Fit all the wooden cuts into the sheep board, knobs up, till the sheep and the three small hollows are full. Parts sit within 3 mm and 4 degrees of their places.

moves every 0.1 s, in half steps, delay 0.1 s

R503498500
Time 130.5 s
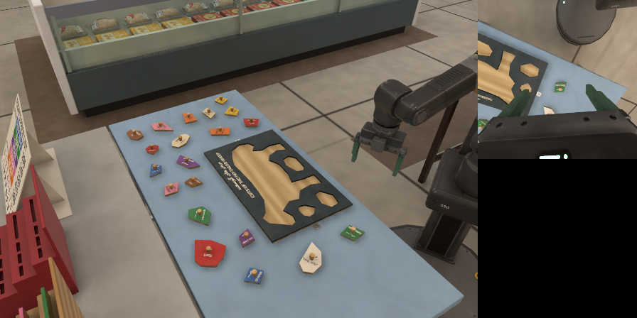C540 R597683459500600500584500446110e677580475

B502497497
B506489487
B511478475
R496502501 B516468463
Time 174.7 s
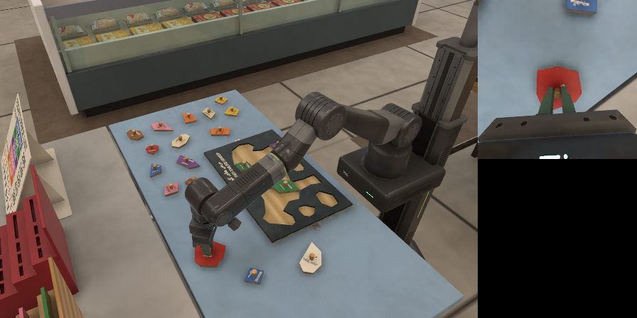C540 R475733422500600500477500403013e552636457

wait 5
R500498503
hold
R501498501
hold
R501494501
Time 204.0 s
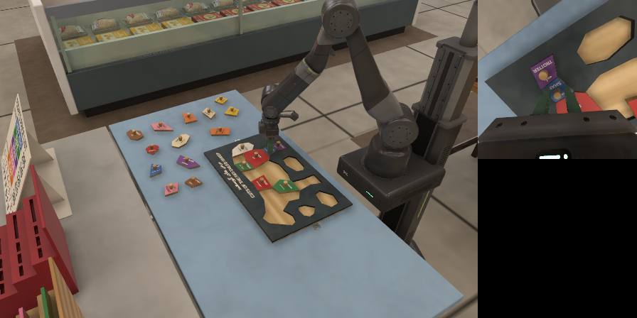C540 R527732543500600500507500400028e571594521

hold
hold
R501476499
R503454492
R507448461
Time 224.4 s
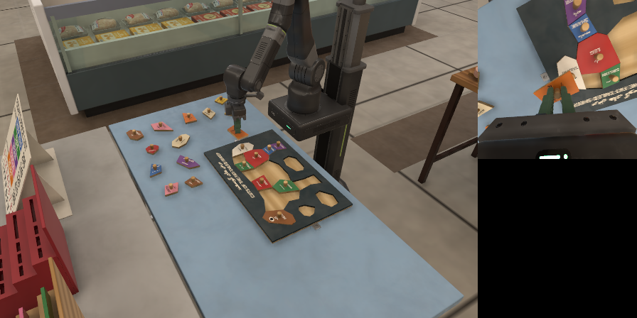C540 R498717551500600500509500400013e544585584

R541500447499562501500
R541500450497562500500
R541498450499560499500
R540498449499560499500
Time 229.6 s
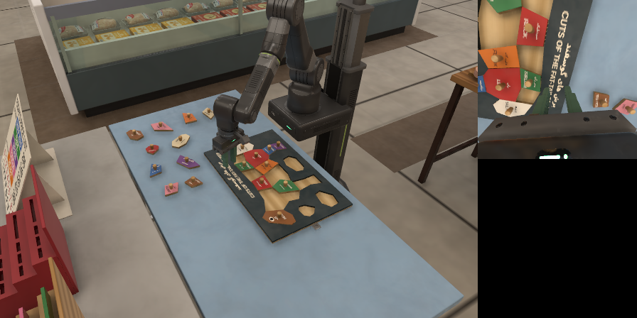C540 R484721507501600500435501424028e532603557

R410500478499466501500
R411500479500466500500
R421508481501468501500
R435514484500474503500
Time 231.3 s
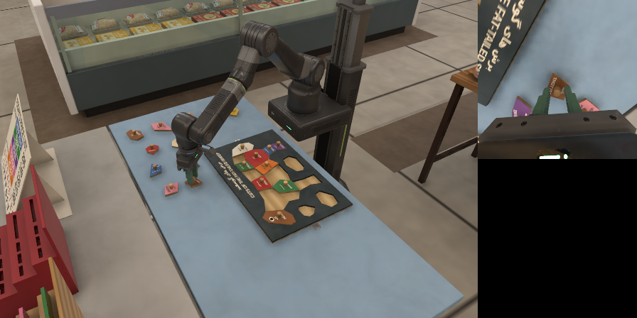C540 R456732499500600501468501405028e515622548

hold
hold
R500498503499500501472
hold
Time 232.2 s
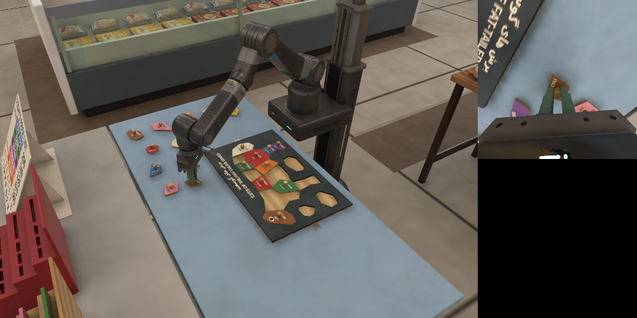C540 R456733499500600500468500405013e515622548

R508452503
R534438501500502500500
R565440502500504500500
R588452503500506500500
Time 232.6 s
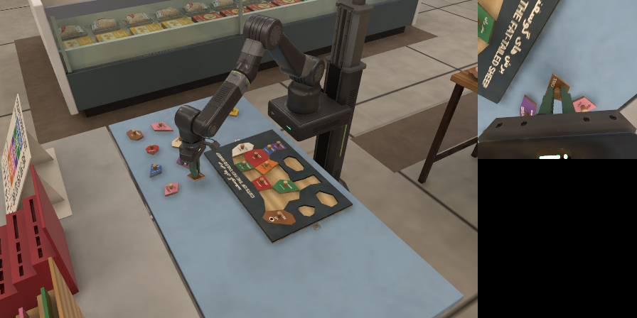C540 R464722499500600500466500406013e522613552

R600468502500508500500
R606482502501510499500
R607488503501510499500
R609492502499508499500
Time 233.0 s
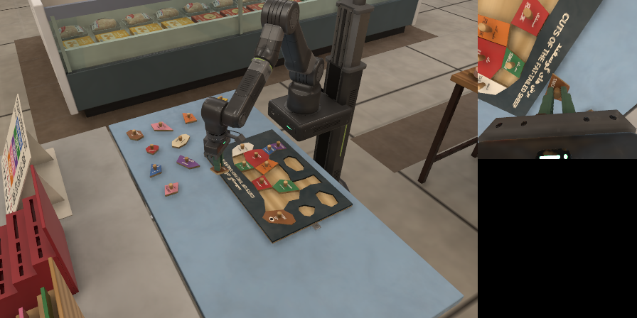C540 R486717499500600501460500408013e536603555

R609496502499508499500
R609498502500508500500
R607498503500508500500
R607498503499508499500
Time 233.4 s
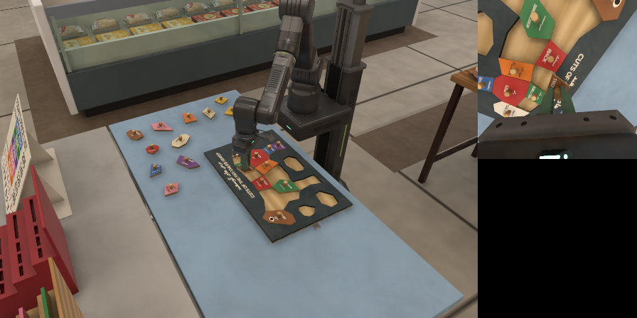C540 R510717499499600500454500411013e548597558

R607498503500508497500
R609498502501508499500
R609498502500510500500
R609498502500510500500
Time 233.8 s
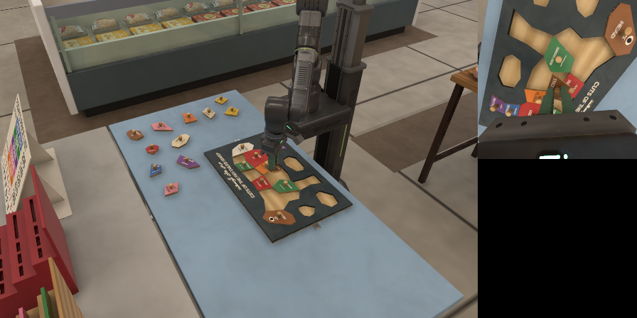C540 R534717500499600501448500414013e560593560

R606500502499508499500
R606506502499508499500
R602512503499508499500
R582528502500506500500
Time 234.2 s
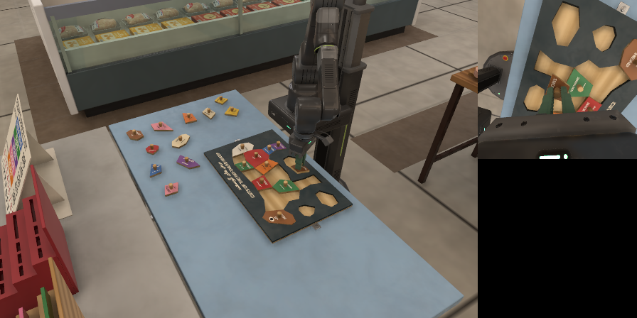C540 R557718500499600500443500418013e572592561

R557542502501504499500
R531544501
R510534502
R500518503
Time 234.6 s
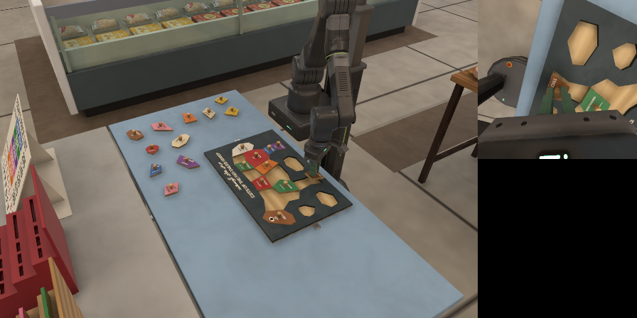C540 R565727500500600501442501419013e576596556

hold
hold
hold
R499502501499502501500
R497506500
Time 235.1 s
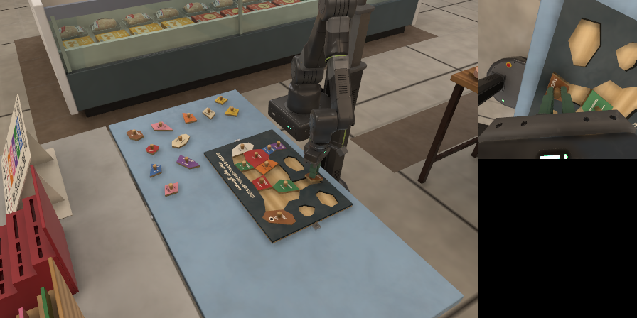C540 R565728500500600500441500419013e576596555

R499510501
R499512501
R499512501
R499510501
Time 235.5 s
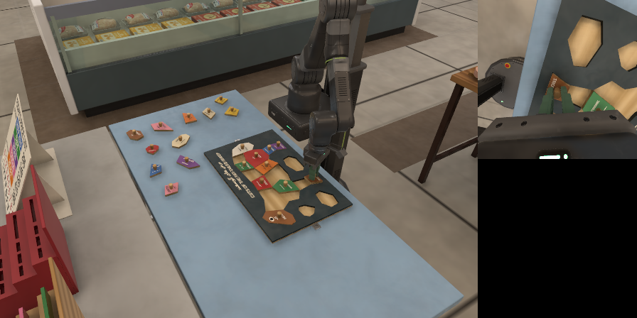C540 R564731500499600500441500419013e576597553

R500506503
hold
hold
R501500501500500500515
hold
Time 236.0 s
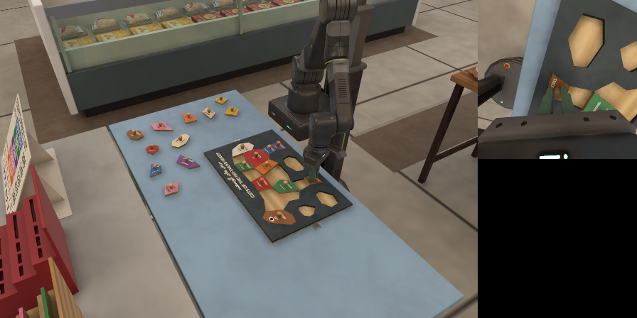C540 R564732500500600500441500419013e576598553

R499500501
R499500501
hold
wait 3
R499478501
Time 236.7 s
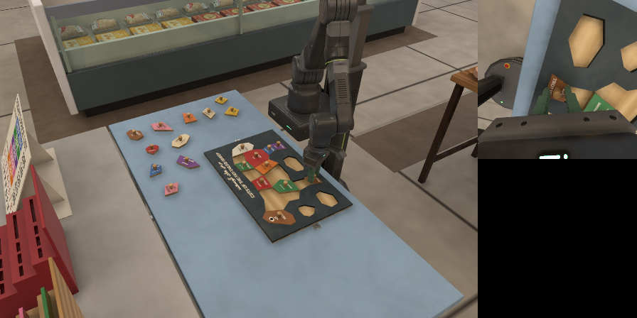C540 R564732500500600500441500419028e576598553

R494458503500498500500
R466450510500490500500
R436454517500482500500
R413470522501476499500
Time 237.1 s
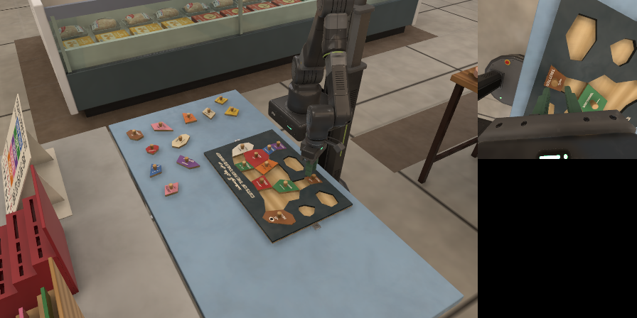C540 R557722501500600500447500415028e572593559

R403486525501472499500
R400496525500470500500
R400498525499470501500
R400500525500472500500
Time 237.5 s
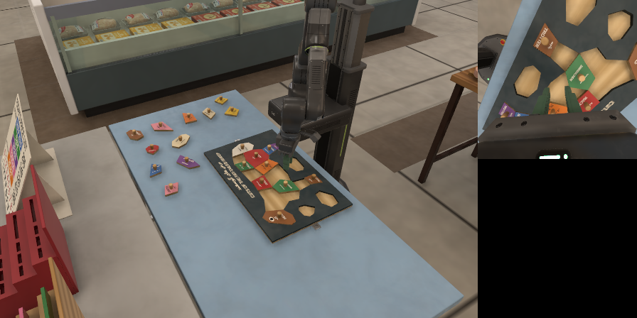C540 R536721506500600500467500406028e561592562

R399500527500472500500
R399500527500470500500
R402498527500470503500
R400498525500470503500
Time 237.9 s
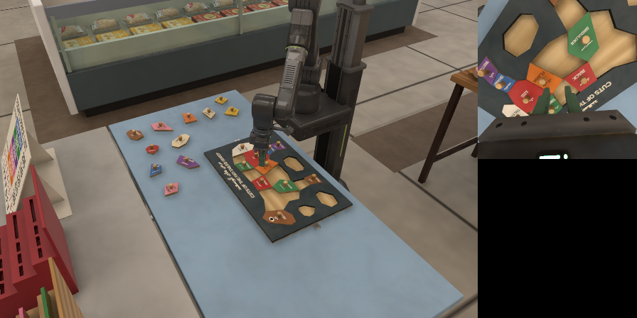C540 R514721512501600500488500401028e550593562

R400498525500470500500
R399500527500472500500
R402498527500472503500
R402498527500470503500
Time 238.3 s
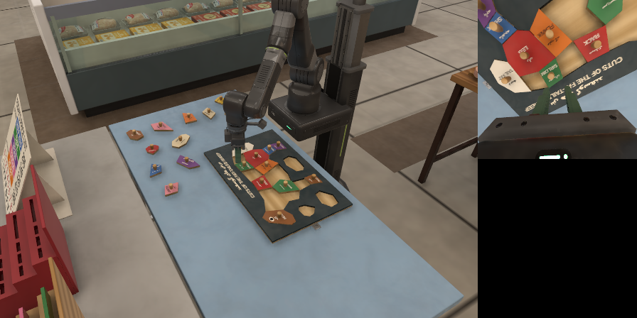C540 R492721517500600500510500401028e538596563

R402498527500470500500
R400498525500470500500
R400500525500470500500
R402500527499472501500
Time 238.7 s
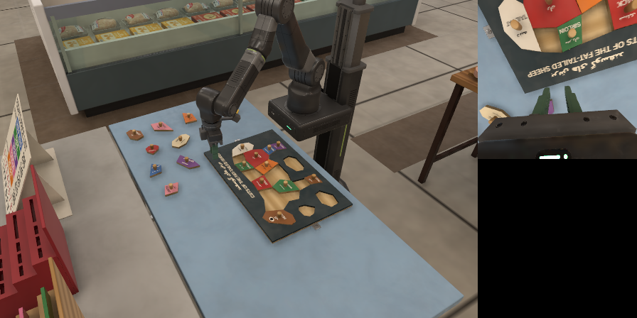C540 R470721522501600500533500405028e525602564

R403500525499472501500
R416506522501474501500
R432514518501480501500
R456520511499488501500
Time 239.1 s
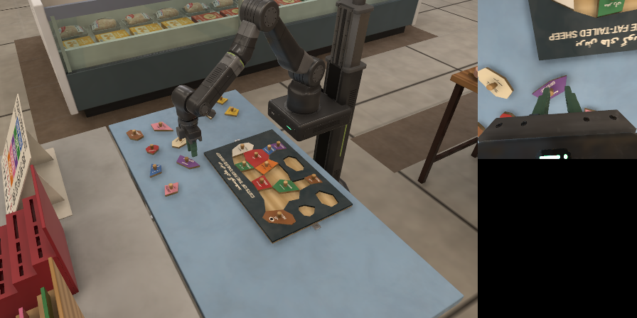C540 R453722526501600500548500412028e516607565

R477520508499492501500
R491514505
hold
hold
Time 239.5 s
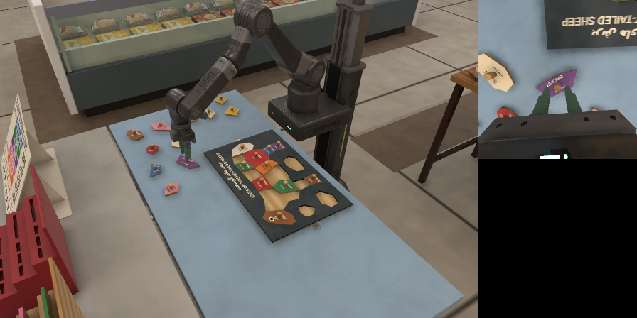C540 R448726527500600500553500415028e511611564

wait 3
R503498500
hold
R503498500
hold
hold
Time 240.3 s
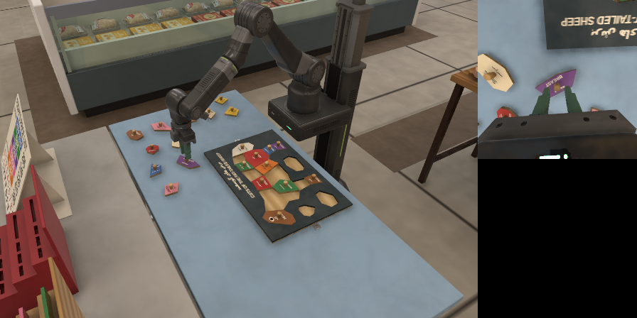C540 R448726527500600500553500415028e512611564

R501516501
R500532503
R500534503
R500524503
R501510501
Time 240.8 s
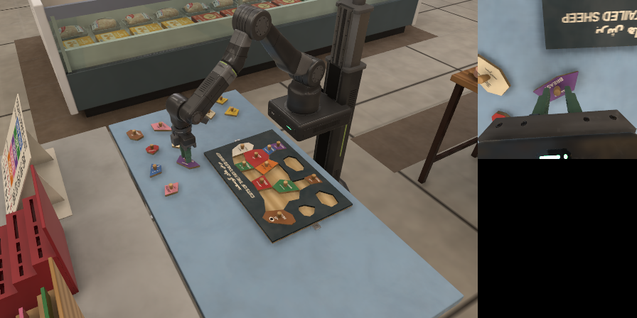C540 R448732527500600500553500415028e509614562

hold
R501498501500500500472
hold
hold
hold
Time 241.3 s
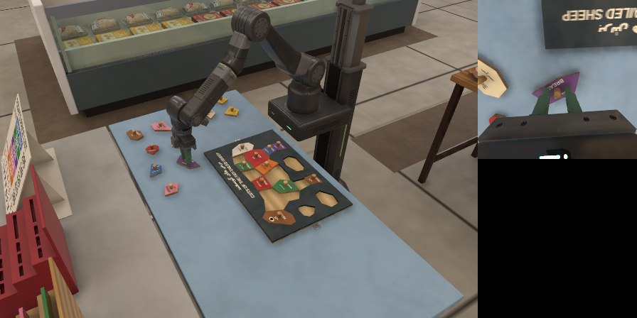C540 R448733527500600500553500415028e509614562

hold
hold
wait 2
R501478501
R507456499
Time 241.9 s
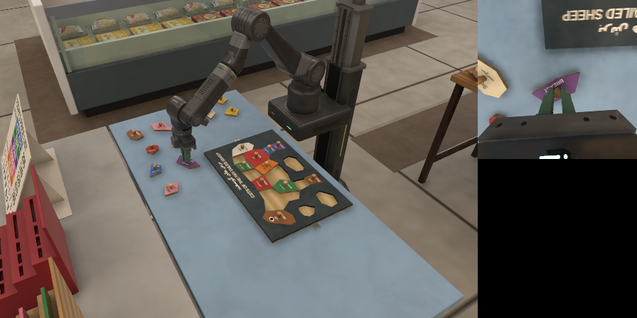C540 R448731527500600500553500415013e510613563

R530442494500506500500
R557440490500510500500
R580450485500514500500
R594466483500516500500
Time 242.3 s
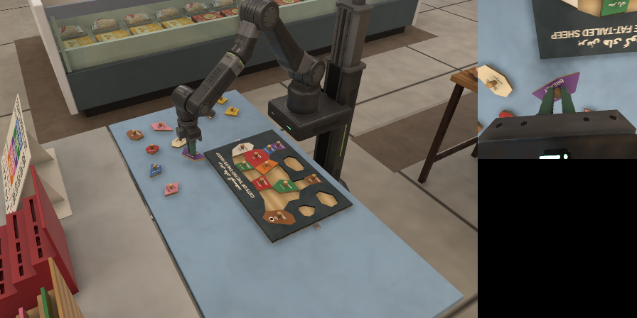C540 R459720525500600500547500412013e520604565

R600482480501516499500
R600488480500516500500
R602494480500518500500
R602496480499518499500
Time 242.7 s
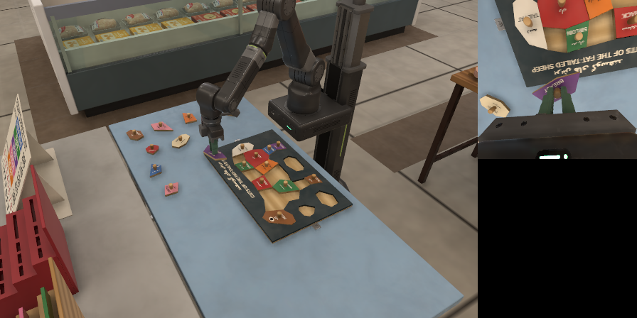C540 R480717520499600500535500406013e533597566

R601498482499516499500
R601498482499516499500
R602498480500518500500
R602498480500518500500
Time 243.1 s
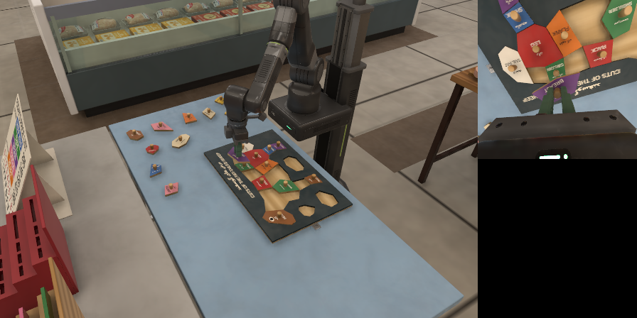C540 R503717516499600500522500403013e545593566

R601498482499518499500
R601500482499516499500
R600506480500516497500
R595514482500516497500
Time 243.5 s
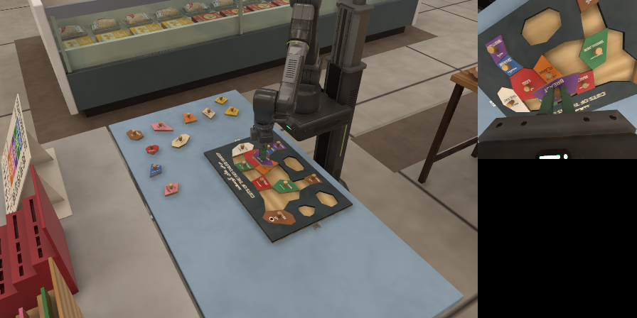C540 R525717511500600500510500400013e556590565

R575530487499514499500
R551540493500508500500
R524540496500504500500
R507532499
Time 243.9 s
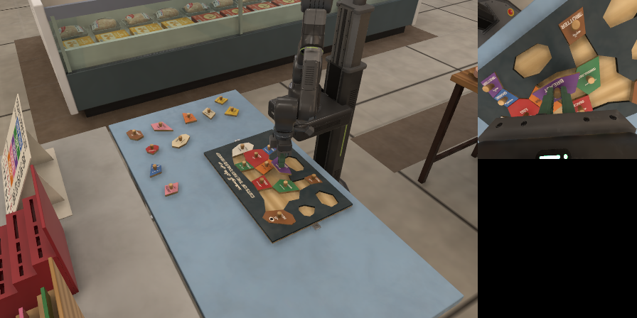C540 R537725509500600500502500400013e561593560

R500516503
R500504503
hold
hold
R500502503
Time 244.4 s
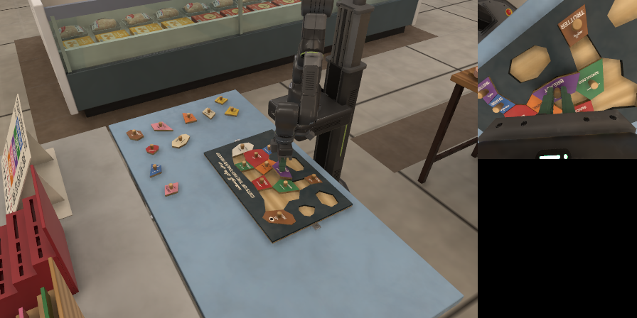C540 R537728509500600500502500400013e561594558

R498506504
R499510501499502499500
R499512501
R501512501
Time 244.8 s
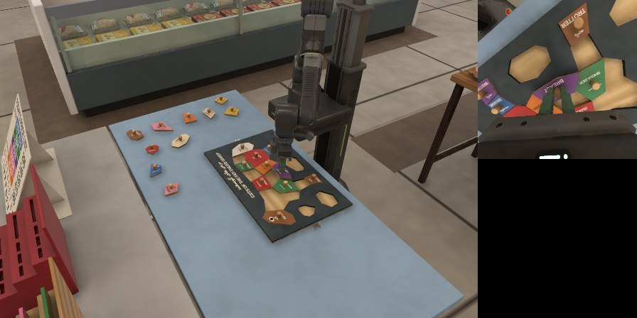C540 R537729509501600500501500400013e560595557

R501510501
R500506503
hold
hold
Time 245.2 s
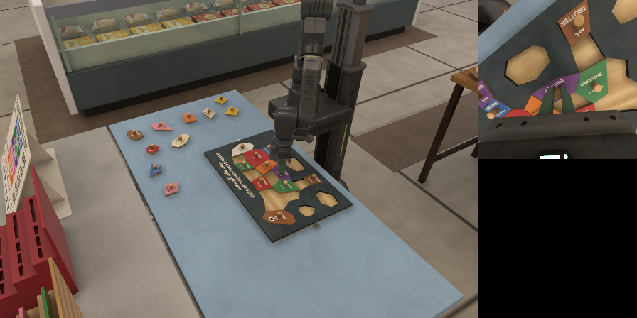C540 R537731509501600500501499400013e560596556

hold
R500500503500500500515
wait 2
R500500500
hold
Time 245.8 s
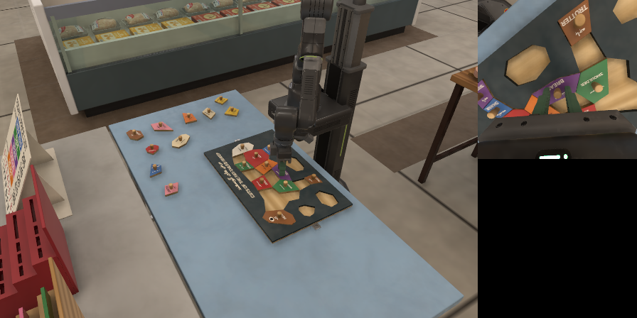C540 R537731509501600500501500400028e560596555

hold
hold
R500476503
R493456501
